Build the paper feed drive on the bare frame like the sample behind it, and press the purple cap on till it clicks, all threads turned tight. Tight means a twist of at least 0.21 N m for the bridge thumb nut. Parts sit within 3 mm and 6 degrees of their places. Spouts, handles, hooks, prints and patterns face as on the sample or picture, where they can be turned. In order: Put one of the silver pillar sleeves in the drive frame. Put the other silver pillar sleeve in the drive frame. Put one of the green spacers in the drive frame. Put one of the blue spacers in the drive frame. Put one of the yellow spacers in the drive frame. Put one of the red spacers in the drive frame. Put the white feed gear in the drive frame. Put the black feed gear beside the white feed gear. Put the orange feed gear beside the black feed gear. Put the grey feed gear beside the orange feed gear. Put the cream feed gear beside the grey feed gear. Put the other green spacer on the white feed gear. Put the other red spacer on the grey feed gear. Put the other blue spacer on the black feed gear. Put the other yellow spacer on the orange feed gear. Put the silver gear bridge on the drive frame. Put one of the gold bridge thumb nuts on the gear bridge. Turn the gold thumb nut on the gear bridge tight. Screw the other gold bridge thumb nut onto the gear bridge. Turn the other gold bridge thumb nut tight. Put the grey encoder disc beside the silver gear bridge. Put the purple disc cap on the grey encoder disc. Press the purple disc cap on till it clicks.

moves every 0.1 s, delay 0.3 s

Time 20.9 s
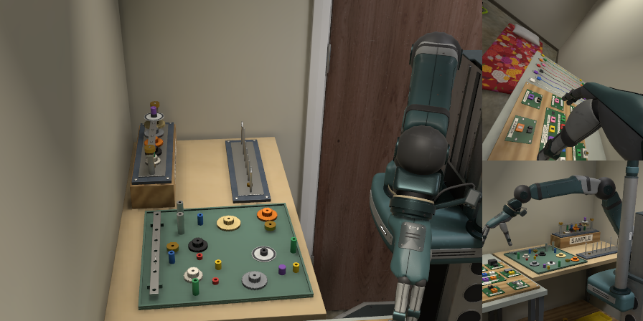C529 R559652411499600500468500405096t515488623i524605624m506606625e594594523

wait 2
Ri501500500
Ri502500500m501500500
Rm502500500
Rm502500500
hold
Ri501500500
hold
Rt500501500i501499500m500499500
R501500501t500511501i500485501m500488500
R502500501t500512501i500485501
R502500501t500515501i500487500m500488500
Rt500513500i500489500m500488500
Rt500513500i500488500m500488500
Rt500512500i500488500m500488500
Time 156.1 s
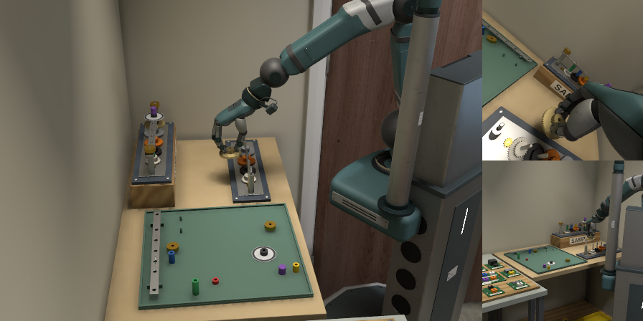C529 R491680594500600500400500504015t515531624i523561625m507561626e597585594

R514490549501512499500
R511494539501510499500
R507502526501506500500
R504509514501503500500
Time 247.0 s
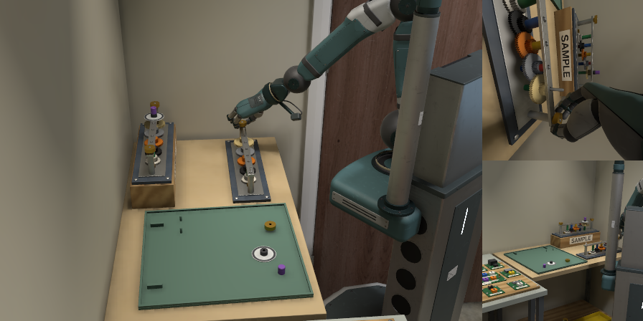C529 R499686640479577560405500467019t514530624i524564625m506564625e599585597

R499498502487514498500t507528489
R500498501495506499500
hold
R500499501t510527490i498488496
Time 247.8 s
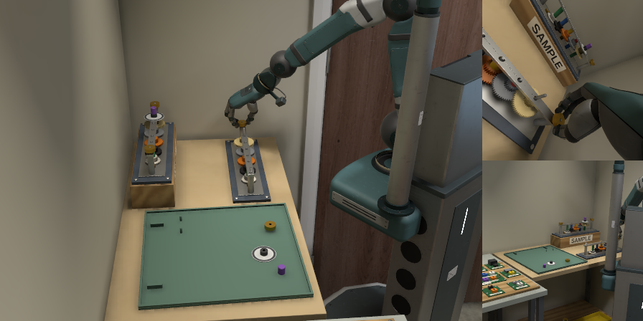C529 R499686640500595532400500500018t510530624i524562625m506563624e595585598

R501498505476535508500t512527489
R502499504478535511500
R503500504481533513500t515527490m500488496
R503500503488521509500
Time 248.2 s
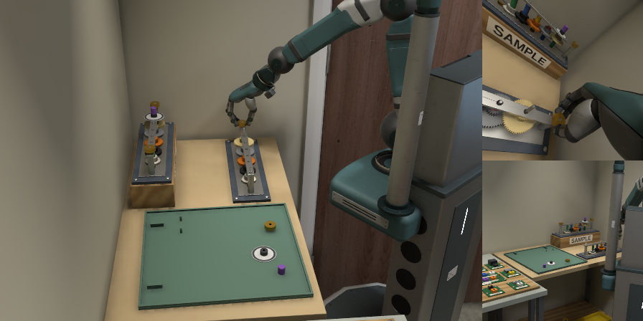C529 R499686640501600503407500538017t509531624i524562625m506564624e594586599

Rt519526490i497488496m500486495
R501500502499502501500
hold
Rt509526489
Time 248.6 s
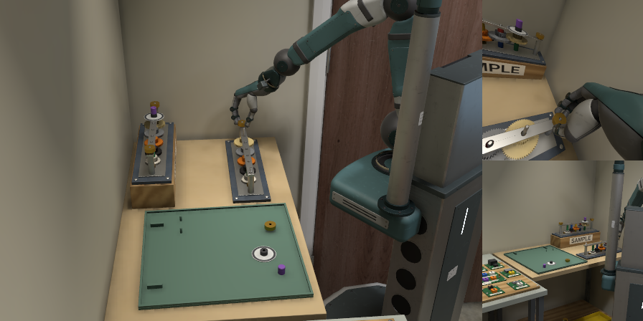C529 R499686640485597484427500568017t512531624i525562625m506566625e596585599

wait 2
Rt505514496i498493498m500492497
Rt500500501i500499500m500499500
Rt500498500i500502500m500502500
Rt501496500i500504500m500504500
Rt501495500i499506500m500506500
Rt501495500i499506500
Rt500497500i499504500m501500500
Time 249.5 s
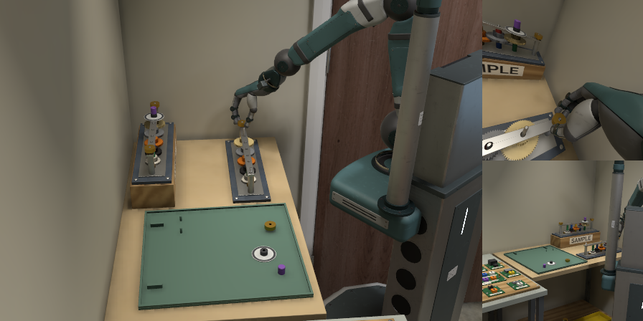C529 R499685640484597484427500569021t514529625i525564626m506567625e596585599

Rt500499500i500501500m500498500
R499500500504494497500i500499500
R498499498510482492500
R497499497516473489500
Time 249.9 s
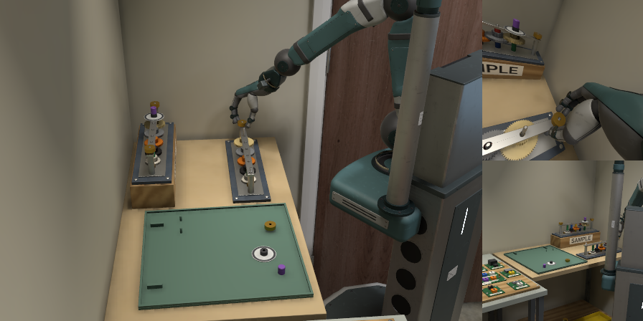C529 R499686641484597484428500569032t515524624i524570626m507572625e596585599

R497499497518470490500
R498500497519470492500
R500501496520470494500
R501501495522470496500
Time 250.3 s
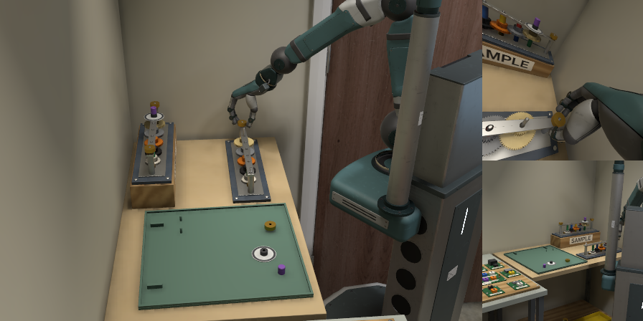C529 R499686640496600495414500551030t515524624i524569626m506570625e594585599

R501501495525469499500
R502502495528469502500
R503503495532470506500
R503502495527477506500t500505500i500494500m500495500
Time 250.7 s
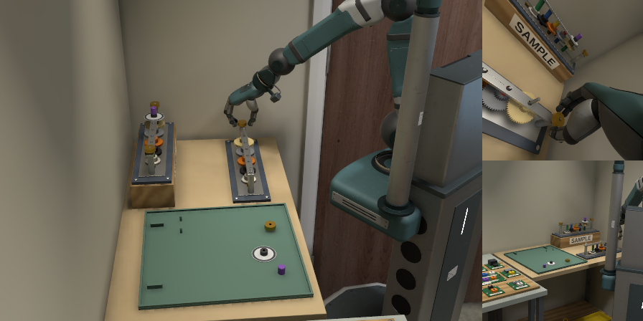C529 R499686640502597525400500509030t515524624i524569626m506570625e595585599

R502501497514489503500
R501501500504497501500t500505500i500494500m500495500
Rt500502500i500499500m500495500
Rt500504499i499496499m500498499
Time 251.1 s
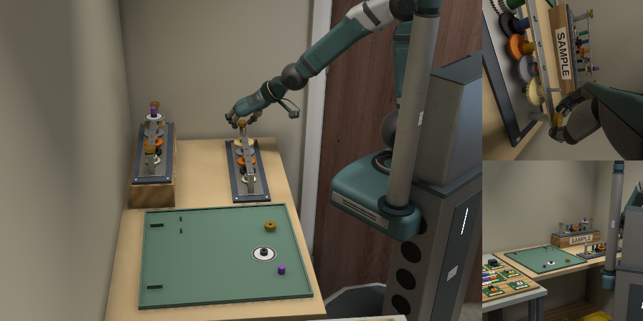C529 R499686640479578560405499468029t515525624i524568626m506569625e599585597

Rt501514496i498491497m500493497
Rt502524492i498486496m499489495
Ri498486496
R499499501493505498500t502518495i499489497m499491497
R497498503482514495500
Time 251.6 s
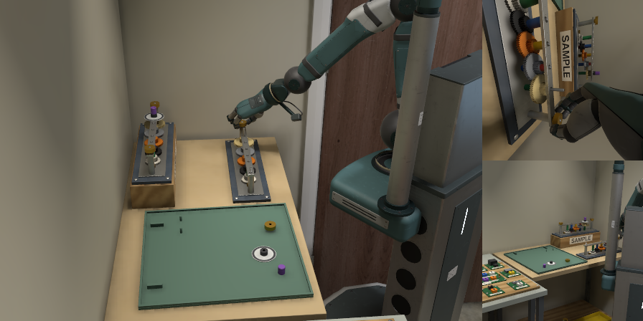C529 R499686639477575562406500465020t515529624i524564626m507564625e599585597

R497497504475521494500t502518494
R497498505475524496500t503521493i498489496m500490496
R499498504482519498500t505524491i497489496m500489495
R500498502492509499500t506526490i497488496m500489495
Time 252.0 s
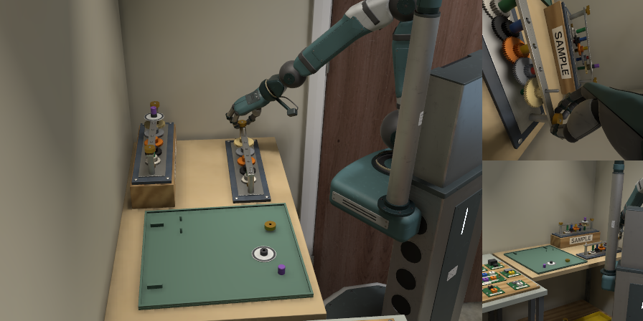C529 R499686640488586550402499478019t514529624i525563626m506564625e598585597

Rt508526490
hold
Rm500488495
R500499502494508501500
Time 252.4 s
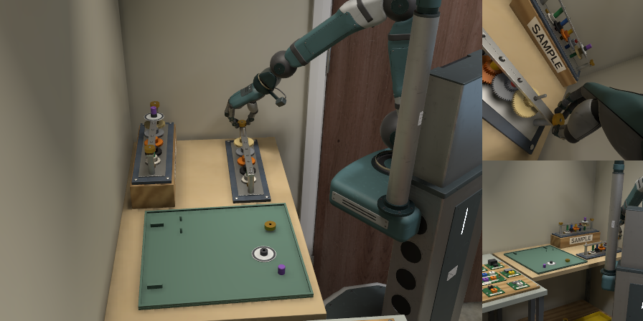C529 R499686640500595532400500499018t511530624i525562625m506564625e595585598

R500498504483522502500
R500498506477531504500
R501498506476535506500t511526490i497488495
R502499505477535509500
R503500505479535513500t516525491
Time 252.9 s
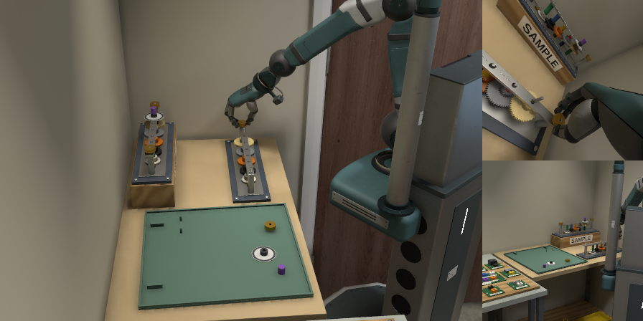C529 R499686640502598521401499513018t510530624i525562625m506564625e595585599

R504500504484528511500
R503500503492515506500t521525491m499487494
hold
hold
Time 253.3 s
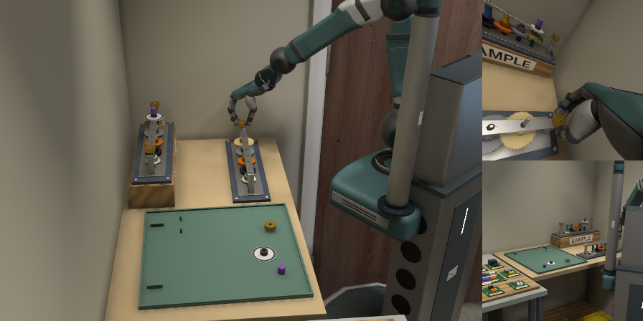C529 R499686640491599489420499559016t505531623i524560625m507564625e595585599

R501500501t514519494i497491497m499489496
Rt506506499i499497499m500496499
Rt500499500i500501500m500501500
Rt501497500i501503500m500503500
Rt501495500i500505500m500505500
Rt507493501i500506500m500505500
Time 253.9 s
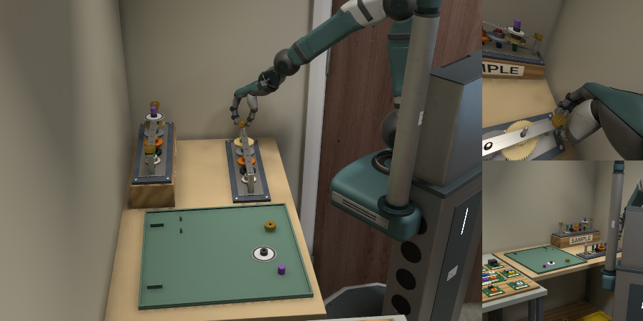C529 R499686640484597484427500569017t505532622i524562625m507565625e596585599

Rt509494502i499505500m499503500
R500500500500500500500t508497501m499499500
R500500500501499499500t505500501
R499500499505491496500
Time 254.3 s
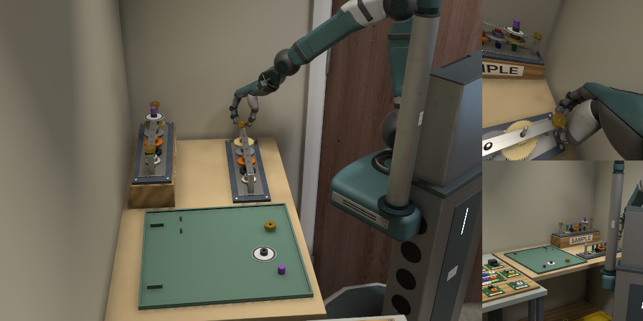C529 R499686640484597484428500569026t506527623i525566625m507570625e596585599

R498500499510483492500
R498499498512479491500t501500500
R499499498512480492500t501500500
R499499498508487496500
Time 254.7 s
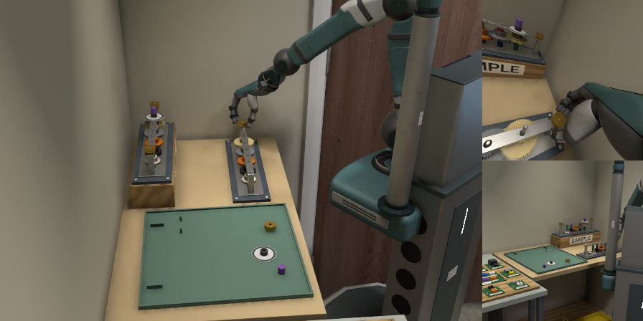C529 R499686640487598486424500565030t514524624i524569625m506569625e595585599

hold
hold
R500500500500500500500
hold
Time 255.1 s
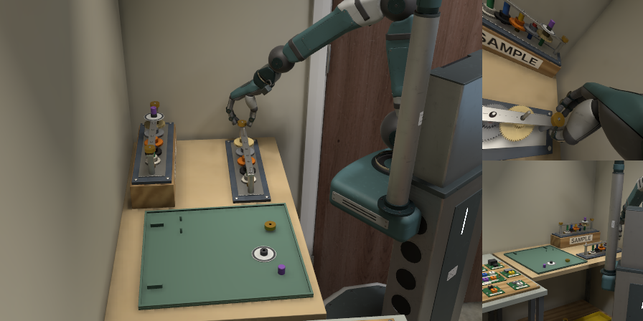C529 R499685641500600500410500543030t515524624i524569625m506569625e594586600

R500499500
R500491500
R500482499t500497500i500503500m500503500
R500474496500499500500
R500473491500498500500
R500483479500495500500
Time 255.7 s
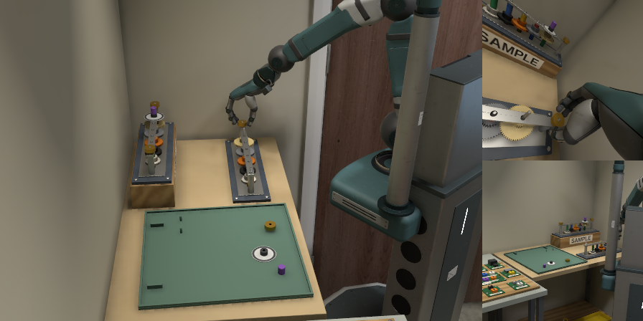C529 R499684640500600500410500543030t515524624i524569625m506569625e595585599

R500495466500492500500
R500504455500489500500
R500507448500488500500
R500508445499487500500
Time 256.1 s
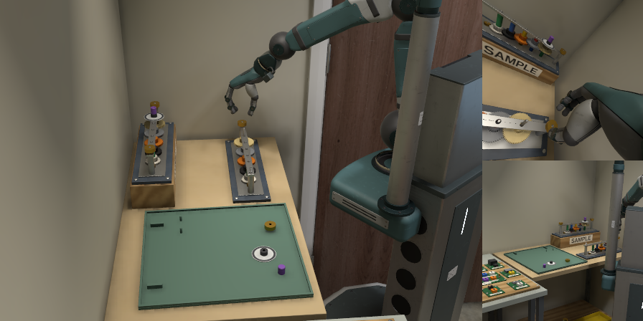C529 R499675636500600500408500539036t515521624i524572625m506572625e601585596

R499508443499486500500
R501509442499486500500
R503509442499486500500
R504509443499485500500
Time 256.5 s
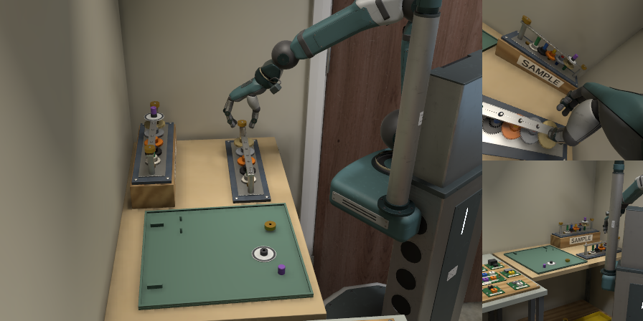C529 R499677616500600501403500523036t515521624i524572625m506572625e605585594

R506509443500485500500
R509509442499485500500
R511509442499485500500
R513509443499485499500
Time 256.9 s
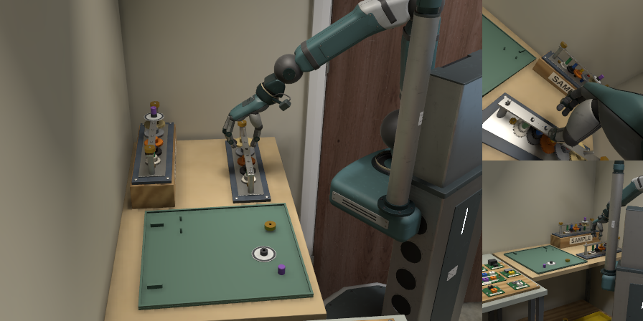C529 R500680593500600501400500502036t515521624i524572625m506572625e606585594

R514509443499485500500
R516508444499485500500
R518508444499485500500
R518508444499485500500
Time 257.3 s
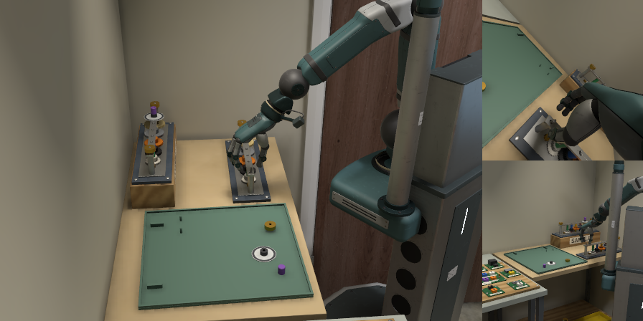C529 R504684571500600501402500480036t515521624i524572625m506572625e605585594

R518510446499486500500
R516513453499488500500
R512516464499491500500
R508518478499495500500
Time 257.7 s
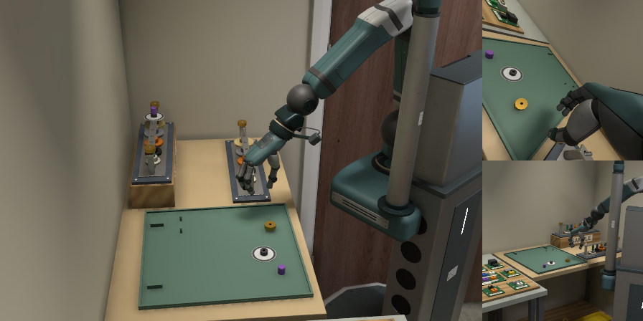C529 R510688549500600501409500459036t515521624i524572625m506572625e602585592

R504517489
R502511496
R501504498500500500500
hold
